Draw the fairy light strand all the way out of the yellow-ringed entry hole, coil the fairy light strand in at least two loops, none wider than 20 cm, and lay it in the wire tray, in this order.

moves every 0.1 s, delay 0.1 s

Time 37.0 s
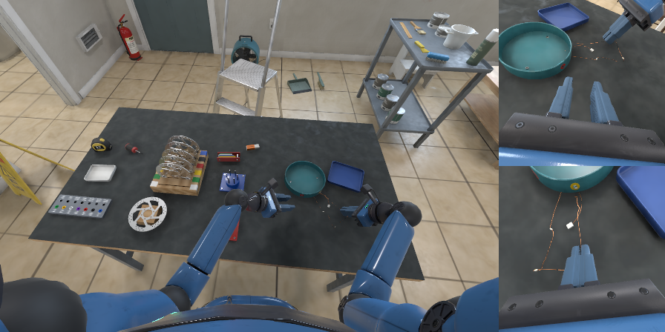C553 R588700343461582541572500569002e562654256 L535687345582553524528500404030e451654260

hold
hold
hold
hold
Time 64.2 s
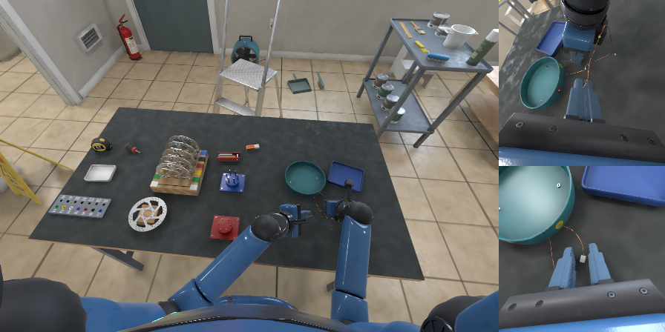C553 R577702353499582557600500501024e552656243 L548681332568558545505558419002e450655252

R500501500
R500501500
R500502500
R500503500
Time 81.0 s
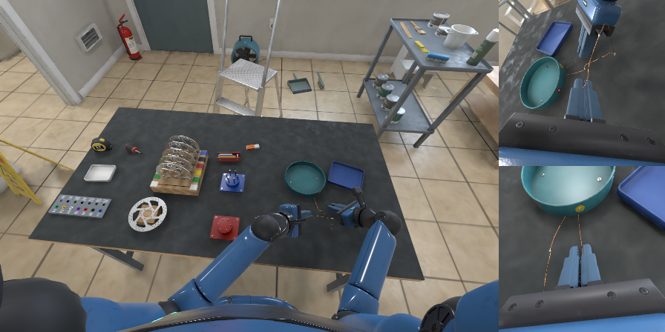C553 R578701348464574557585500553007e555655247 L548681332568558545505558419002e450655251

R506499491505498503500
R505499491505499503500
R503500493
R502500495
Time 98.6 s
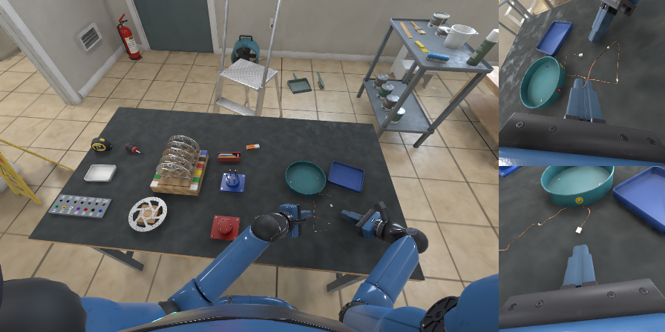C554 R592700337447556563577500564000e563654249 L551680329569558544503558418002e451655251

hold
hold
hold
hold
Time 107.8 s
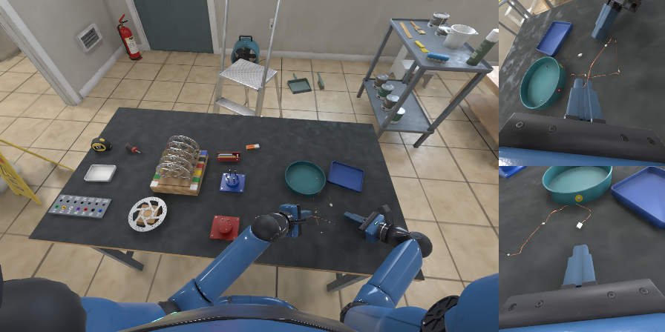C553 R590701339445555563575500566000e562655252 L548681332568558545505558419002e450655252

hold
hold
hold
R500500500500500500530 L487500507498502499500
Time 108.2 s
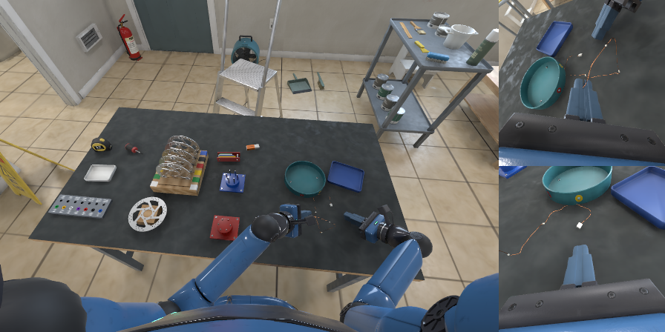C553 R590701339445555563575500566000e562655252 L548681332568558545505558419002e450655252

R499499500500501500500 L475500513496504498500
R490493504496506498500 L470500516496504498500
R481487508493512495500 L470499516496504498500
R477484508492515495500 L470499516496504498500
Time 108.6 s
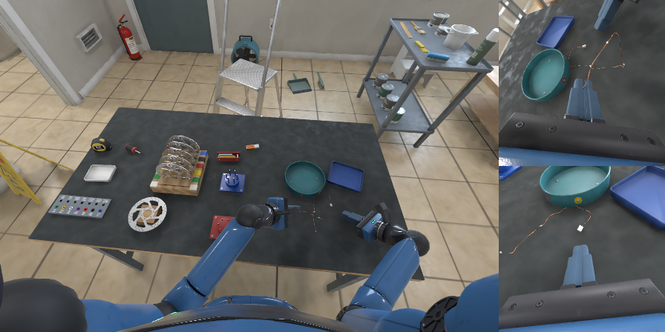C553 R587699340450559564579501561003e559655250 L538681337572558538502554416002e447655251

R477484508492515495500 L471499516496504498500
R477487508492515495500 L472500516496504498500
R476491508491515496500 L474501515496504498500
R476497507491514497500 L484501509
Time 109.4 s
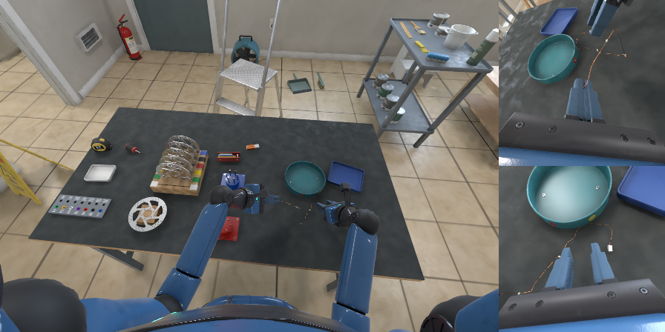C553 R567694347486578561597500523030e549655236 L522681346577557528497547412002e448655255

R485504503495507499500
R491502502497504500500
hold
R500500500500500500500
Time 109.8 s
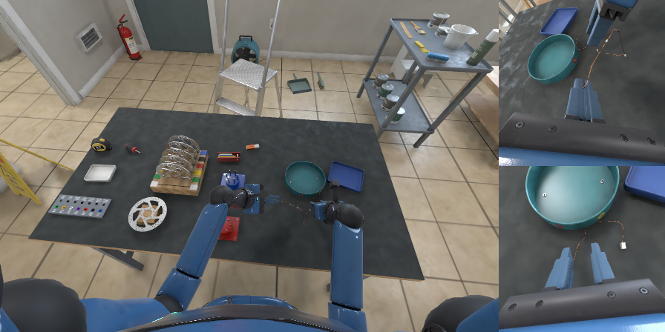C553 R561695347492582557599500514030e551655236 L522681346577557528497547412002e448655255

hold
hold
L500500500
hold
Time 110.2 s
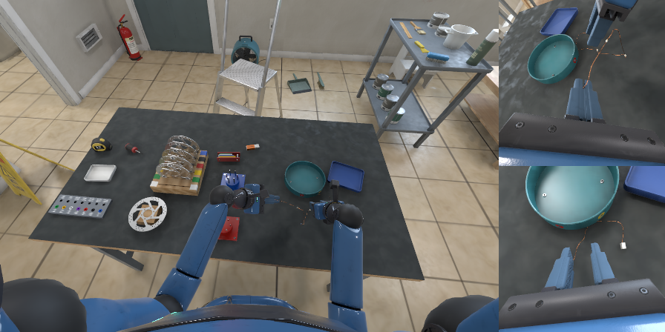C553 R561695348492582557599500514030e551655236 L522681346577557528497547412002e448655255

hold
hold
hold
hold
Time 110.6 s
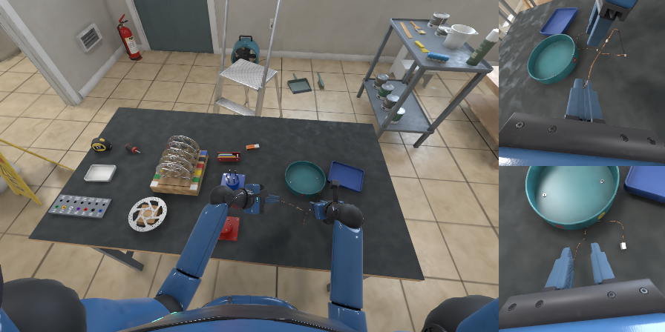C553 R561695348492582557599500515030e551655236 L522681346577557528497547412002e448655255

hold
L500500500
hold
hold
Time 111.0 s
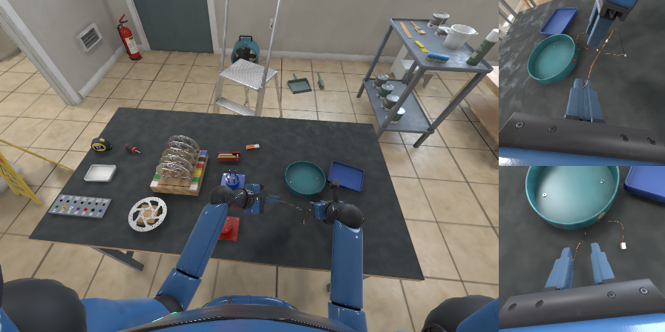C553 R561695348492582557599500515030e551655236 L522681346577557528497547412002e448655255

hold
hold
hold
hold
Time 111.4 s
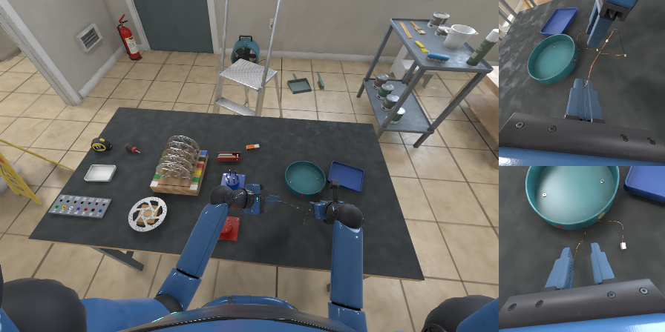C553 R561695348492582557599500515030e551655236 L522681346577557528497547412002e448655255

hold
hold
hold
hold
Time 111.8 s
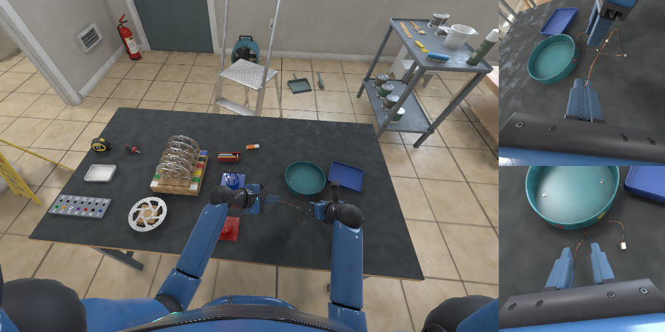C553 R561695348492582557599500515030e551655236 L522681346577557528497547412002e448655255

hold
hold
hold
hold
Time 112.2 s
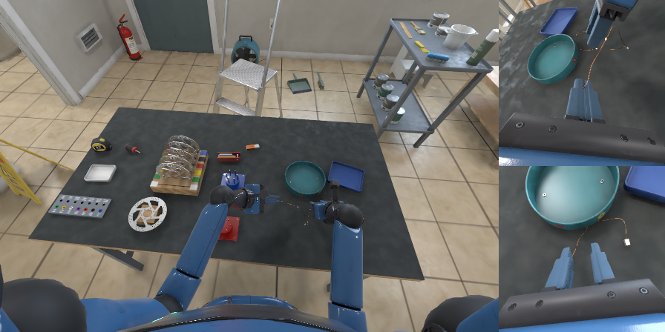C553 R561695348492582557599500515030e551655236 L522681346577557528497547412002e448655255

hold
hold
R495501501497502500500
R490503503495504500500
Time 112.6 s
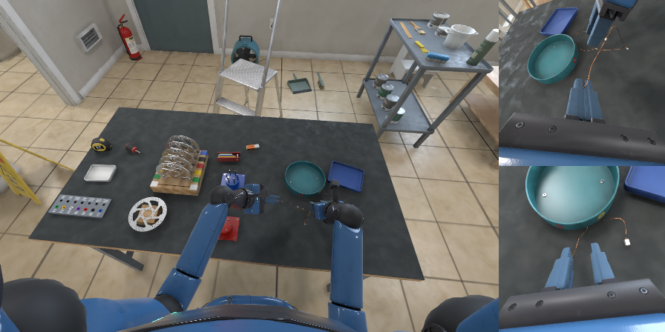C553 R561695348492582557599500514030e551655236 L522681346577557528497547412002e448655255

R489505504495504499500
R490506504495504499500
R493508503496503500500
R496509501
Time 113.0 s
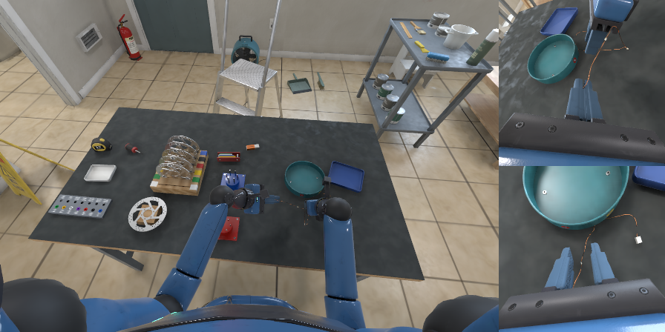C553 R557698349496586550600500508030e552655240 L522681346577557528497547412002e448655255

R498510500
R500509500
R500506500
hold
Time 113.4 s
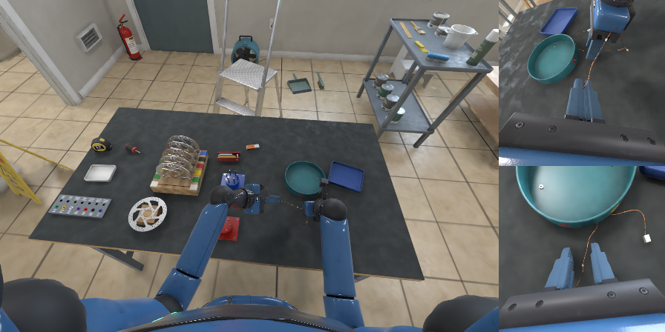C553 R556702349496587550600500507030e552655241 L522681346577557528497547412002e448655255

hold
hold
hold
hold
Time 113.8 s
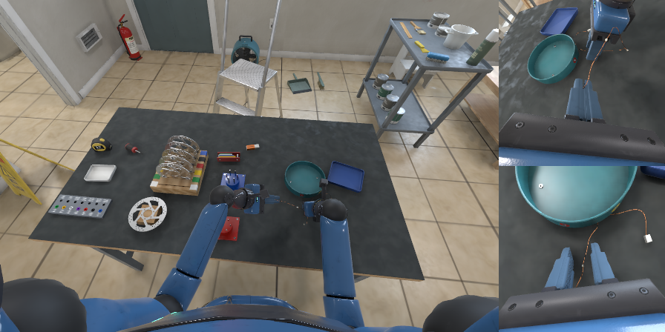C553 R556702349496587550600500507030e552655241 L522681346577557528497547412002e448655255

R501499499
hold
hold
hold
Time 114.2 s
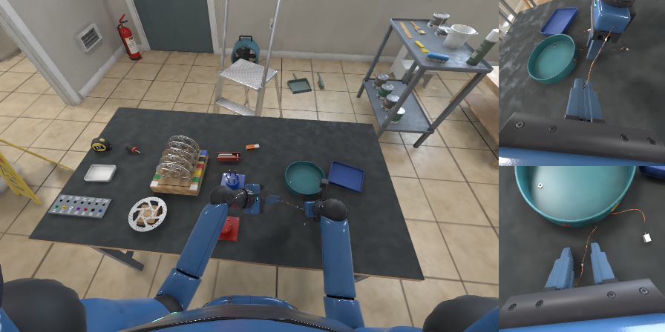C553 R556702349496587550600500507030e552655240 L522681346577557528497547412002e448655255

hold
hold
hold
hold
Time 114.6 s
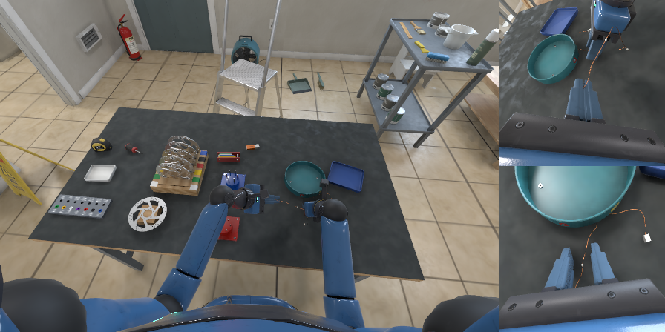C553 R556702349496587550600500507030e552655240 L522681346577557528497547412002e448655255

R500500500500500500470
hold
hold
hold
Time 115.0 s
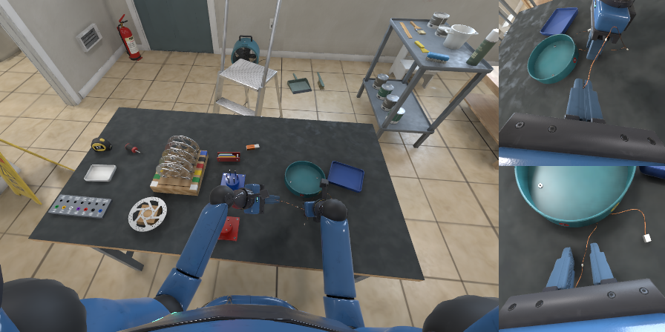C553 R556702349496587550600500507021e552655240 L522681346577557528497547412002e448655255

hold
hold
hold
hold
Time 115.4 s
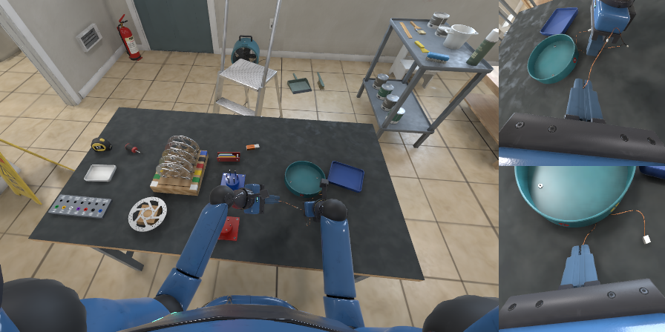C553 R556702349496587550600500507002e552655240 L522681346577557528497547412002e448655255

hold
hold
hold
hold
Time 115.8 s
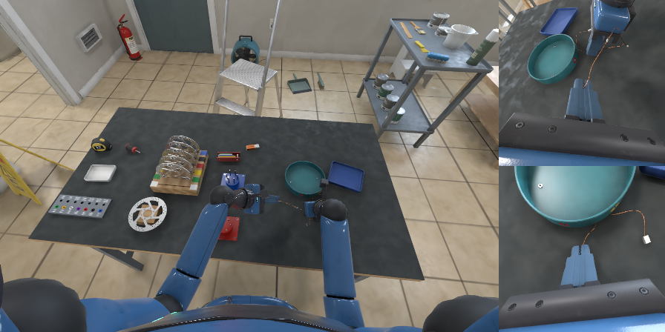C553 R556702349496587550600500507002e552655240 L522681346577557528497547412002e448655255

hold
hold
hold
hold
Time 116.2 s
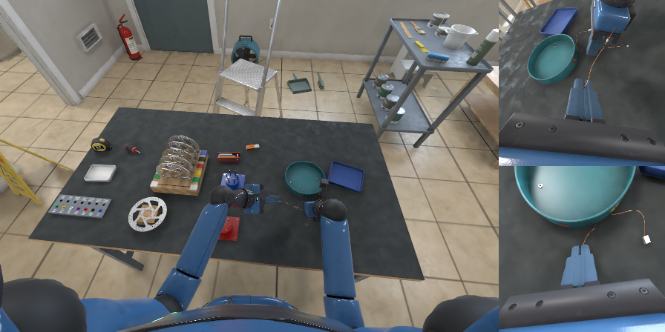C553 R556702349496587550600500507002e552655240 L522681346577557528497547412002e448655255

hold
hold
hold
hold
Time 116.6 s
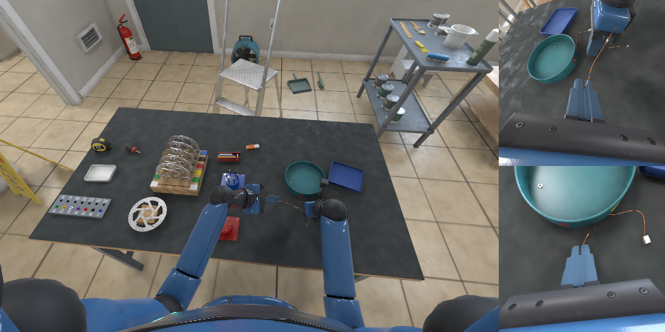C553 R556702349496587550600500507002e552655240 L522681346577557528497547412002e448655255

hold
hold
hold
hold
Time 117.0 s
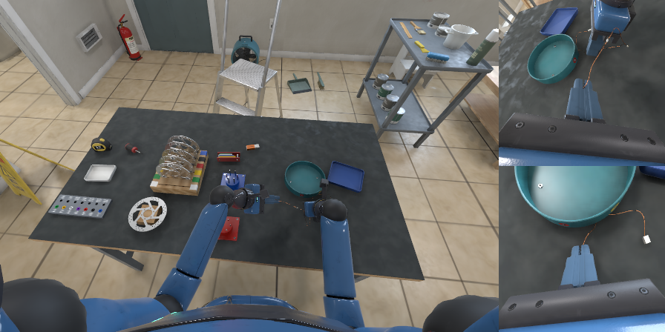C553 R556702349496587550600500507002e552655240 L522681346577557528497547412002e448655255

hold
hold
hold
hold
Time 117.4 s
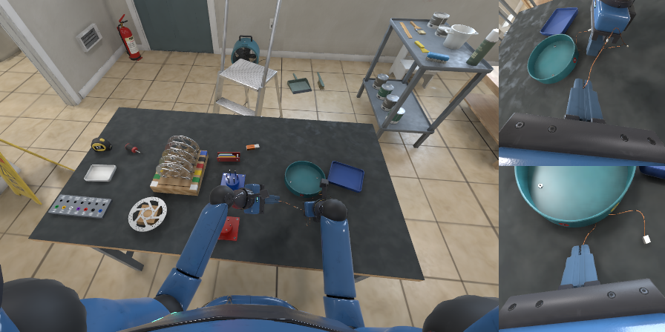C553 R556702349496587550600500507002e552655240 L522681346577557528497547412002e448655255

hold
hold
hold
R502499499501500500500
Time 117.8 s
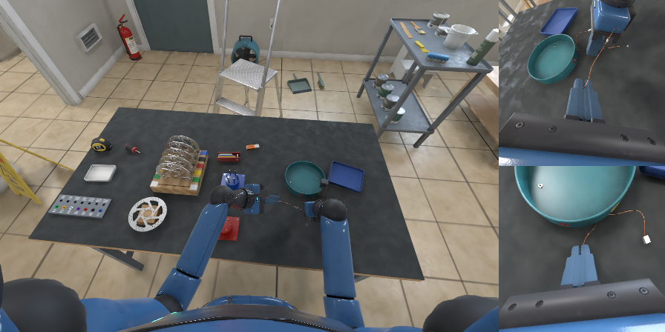C553 R556702349496587550600500507002e552655240 L522681346577557528497547412002e448655255

R504499499502499500500
R505499499
R505500498502499500500
R505500498502499500500
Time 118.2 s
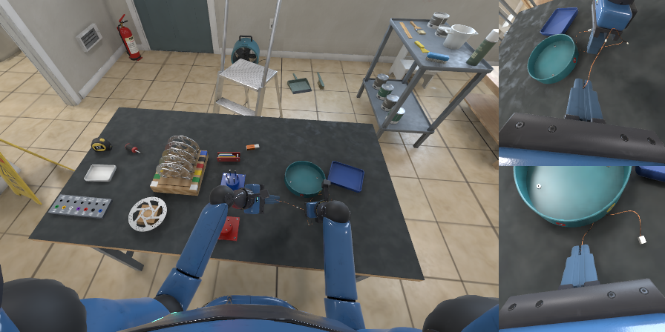C553 R558702349496586551600500508002e552655240 L522681346577557528497547412002e448655255

R505499499502499500500
R505499499502498500500
R505500498
R505500498502499500500
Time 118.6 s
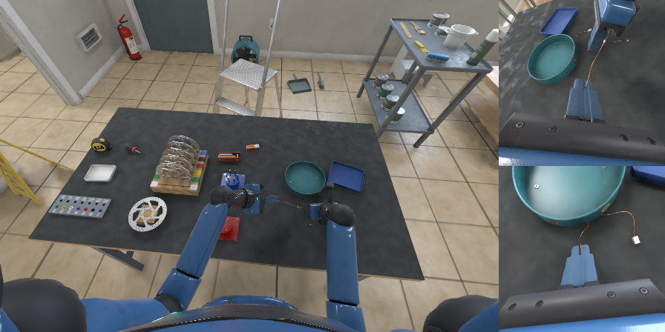C553 R560702348494584554599500511002e551655238 L522681346577557528497547412002e448655255

R505499499502499500500
R506499499502499500500
R505500498502499500500
R504500498502499500500
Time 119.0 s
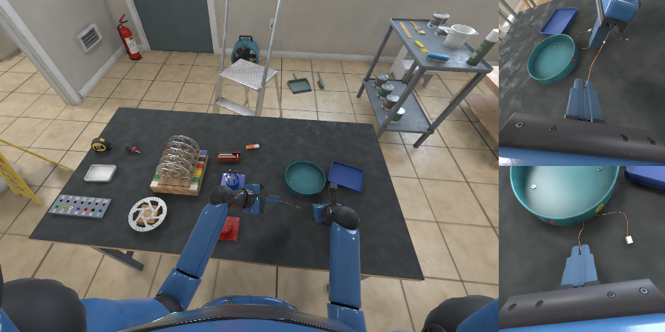C553 R563701348493582556599500512002e551655237 L522681346577557528497547412002e448655255

R505500498502499500500
R505499497502499501500
R504499497502499501500
R504499497502499500500
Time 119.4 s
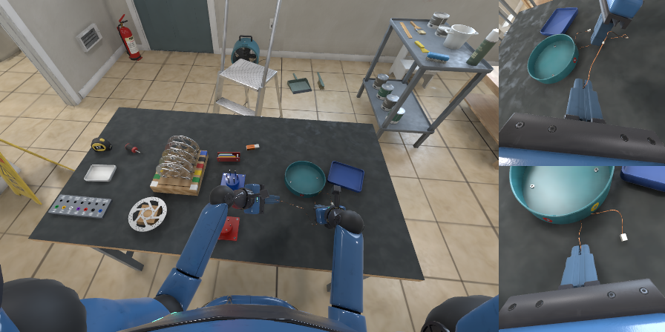C553 R565701347492581559599500514002e550655235 L522681346577557528497547412002e448655255

R503500496502498500500
R503500495502499500500
R503499495502499500500
R503499496502499500500
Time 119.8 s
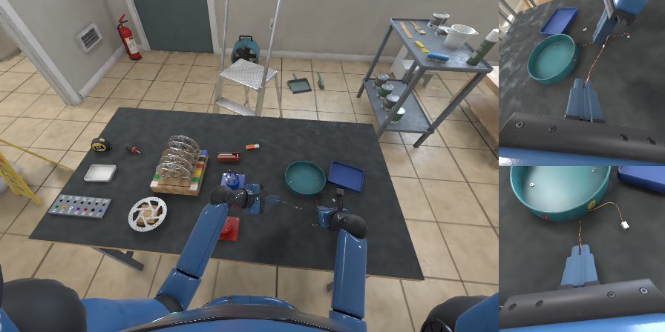C553 R566701345490579561599500516002e549655233 L522681346577557528497547412002e448655255

R503499496502499501500
R503500495502499501500
R503500495503499500500
R503500495503499500500
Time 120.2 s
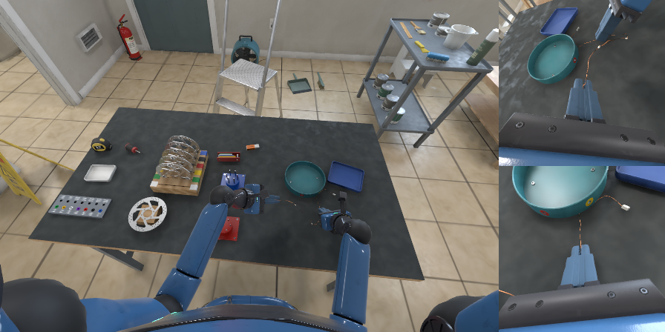C553 R567701343489577563598500517002e548654231 L522681346577557528497547412002e448655255

R502499495502499501500
R503499495502499500500
R503499495502499500500
R503500495502499501500
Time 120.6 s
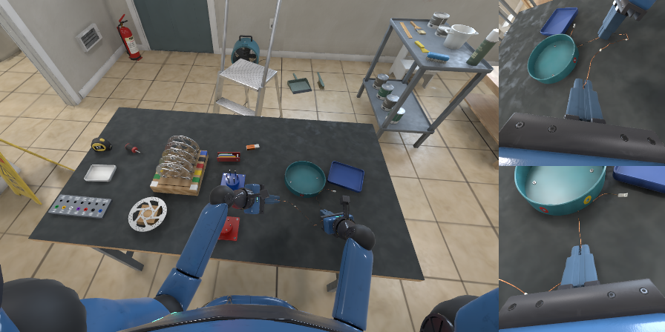C553 R569701341487574566598500519002e546654229 L522681346577557528497547412002e448655255

R503500494502499501500
R503500494502499500500
R503499494502499500500
R502499495502499500500
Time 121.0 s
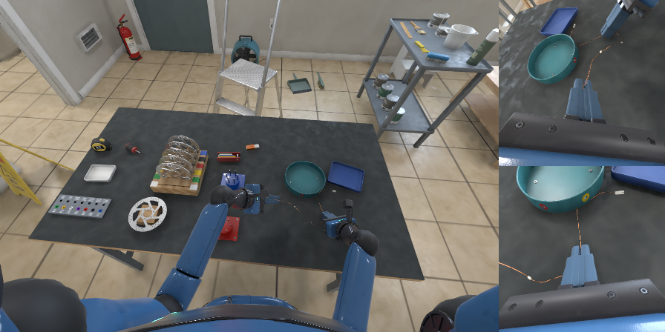C553 R570701339486572568598500520002e544654227 L522681345577557528497547412002e448655255

hold
hold
hold
hold
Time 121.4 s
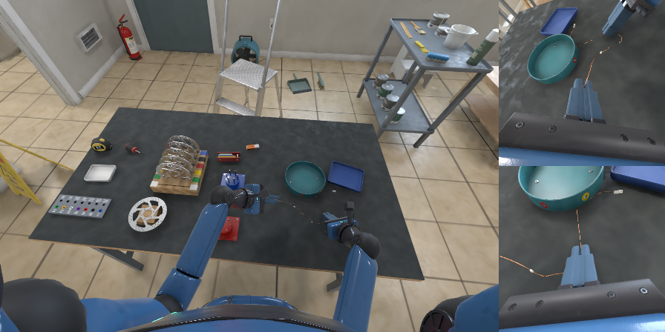C553 R570701339485571569598500521002e544653226 L522681346577557528497547412002e448655255

hold
hold
R501499499
hold
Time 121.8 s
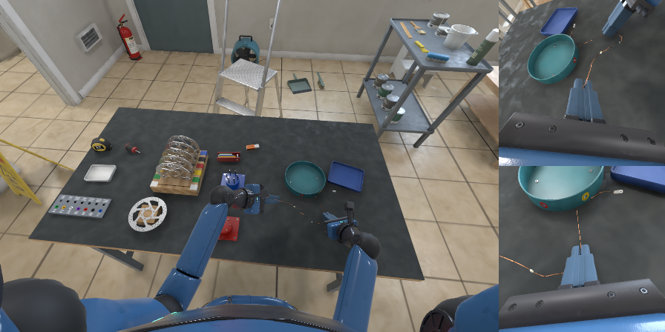C553 R570701339485571569598500521002e544653226 L522681346577557528497547412002e448655255

hold
R500500499
hold
hold
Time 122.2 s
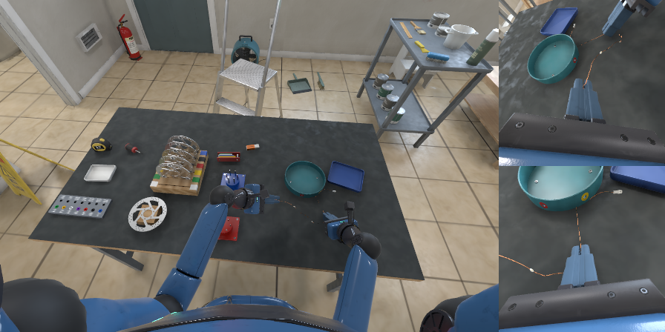C553 R570701339485571569598500521002e544653226 L522681346577557528497547412002e448655255

hold
hold
hold
hold
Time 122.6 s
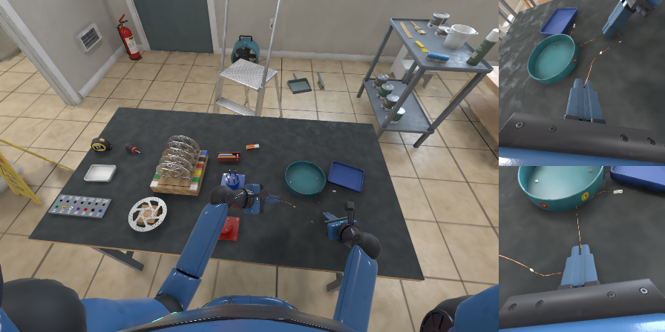C553 R570701338485571569598500521002e544653226 L522681346577557528497547412002e448655255

hold
hold
hold
hold
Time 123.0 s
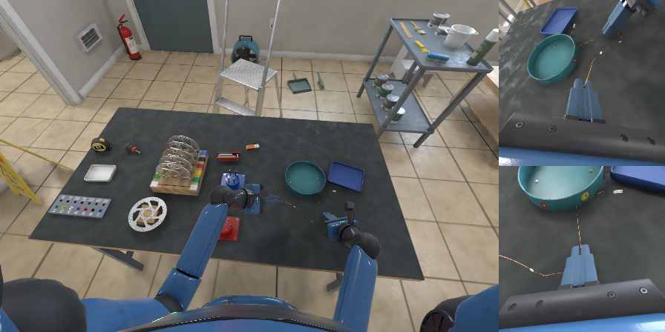C553 R570701338485571569598500521002e544653226 L522681346577557528497547412002e448655255

hold
hold
hold
hold
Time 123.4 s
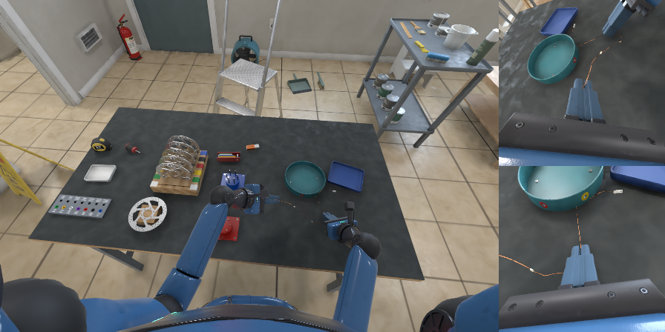C553 R570701338485571569598500521002e544653226 L522681346577557528497547412002e448655255

hold
hold
hold
hold
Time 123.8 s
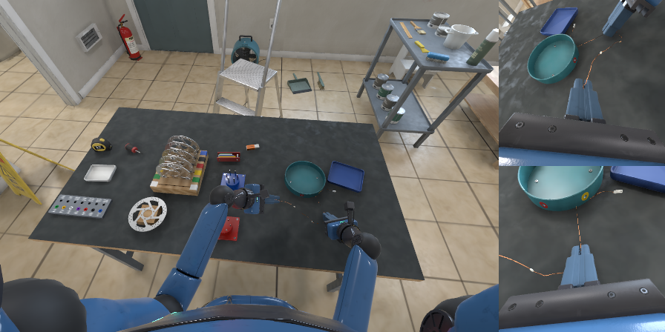C553 R570701338485571569598500521002e544653226 L522681346577557528497547412002e448655255

hold
hold
hold
hold
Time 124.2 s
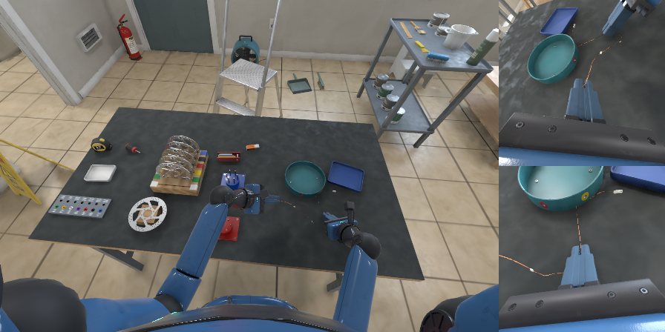C553 R570701338485571569598500521002e544653226 L522681346577557528497547412002e448655255

hold
hold
hold
hold
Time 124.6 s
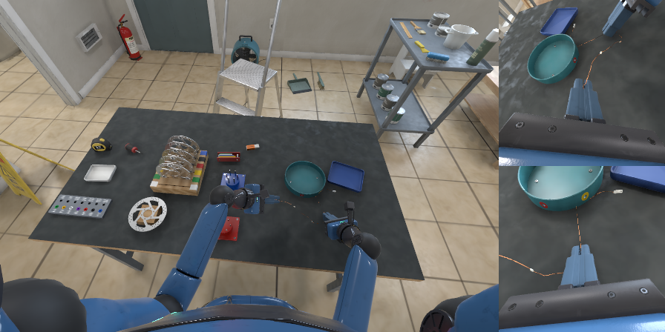C553 R570701338485571569598500521002e544653226 L522681346577557528497547412002e448655255

hold
hold
hold
hold
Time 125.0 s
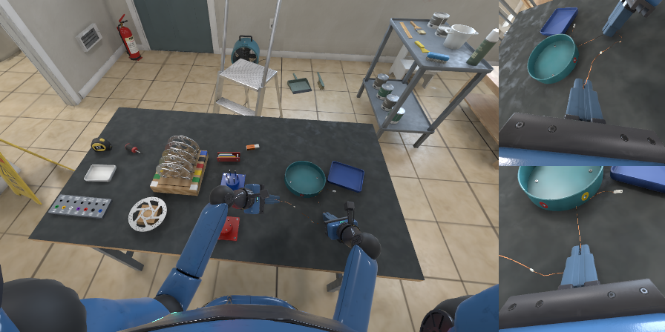C553 R570701338485571569598500521002e544653226 L522681346577557528497547412002e448655255

hold
hold
hold
hold
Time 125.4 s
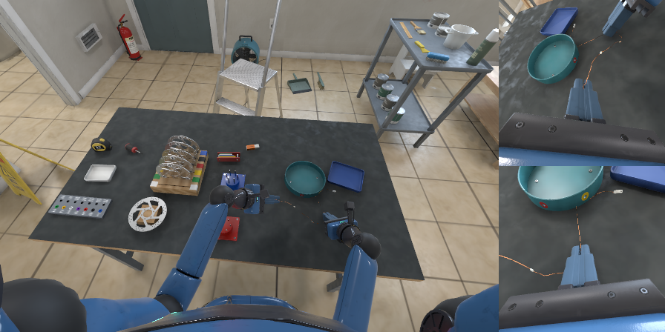C553 R570701338485571569598500521002e544653226 L522681346577557528497547412002e448655255

hold
hold
hold
hold
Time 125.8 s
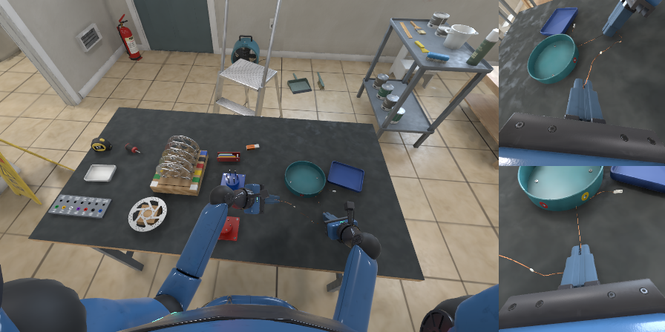C553 R570701338485571569598500521002e544653226 L522681346577557528497547412002e448655255

hold
hold
hold
hold
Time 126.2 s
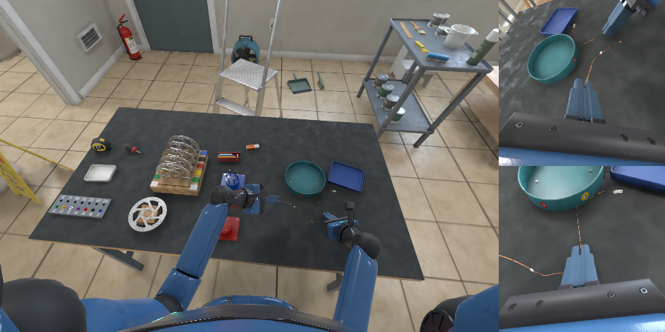C553 R570701338485571569598500521002e544653226 L522681346577557528497547412002e448655255

hold
hold
R501499498 L502500499
R502499497 L504500497
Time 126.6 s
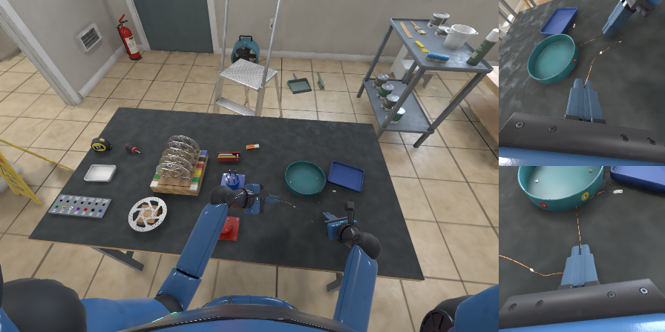C553 R570701338485571569598500521002e544653226 L522681346577557528497547412002e448655255

R502500496501499501500 L505499496501500500500
R502500495 L505499496502499499500
R502499496501499500500 L505499497
R502499497 L504499497
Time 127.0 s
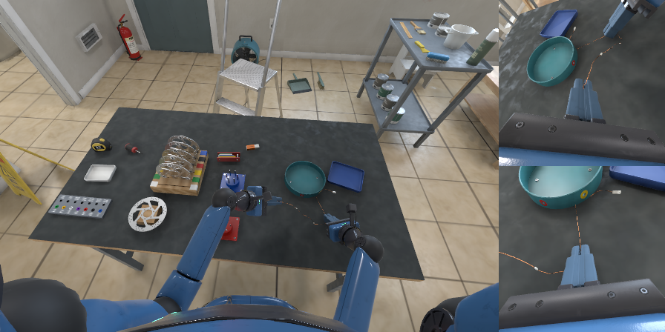C553 R571701337484570570598500522002e543653226 L524681344577557530498548413002e447655254

L504499497501500500500
L504500497501499499500
R501499499 L505500496501499499500
L505500496
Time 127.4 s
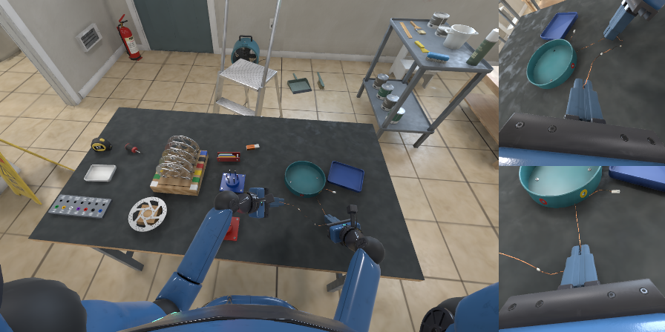C553 R572701336484569570597500523002e542653226 L526681343577555531500549413002e447655253

R500500499 L503499497501500500500
R500500499
L501500500
hold
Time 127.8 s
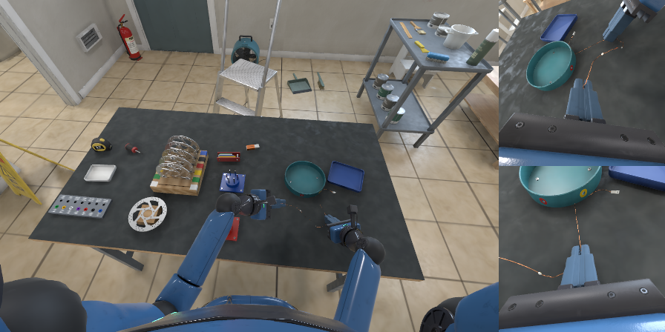C553 R572701336484569570597500523002e542653226 L527681342577555532500550414002e447655252

hold
hold
hold
hold
